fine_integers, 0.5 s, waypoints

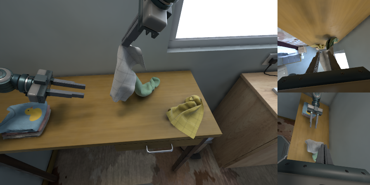R 537 1 1203, 39 46 -80, 91 -11 39, 2. L 530 203 994, 6 -93 -37, 100 4 6, 36. Base. Head -5 49. Camera 133 -5 1419, 65 -5 -75, -8 -100 0
53710,110,120257,-20784,-20657,-9846,172,53021,20302,99355,14622,14671,-9253,3588,0,0,0,-808,8508

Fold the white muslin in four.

53735,30,120342,-20782,-20658,-9854,137,53029,20348,99377,14621,14670,-9254,3588,-37,-2,0,-824,8508
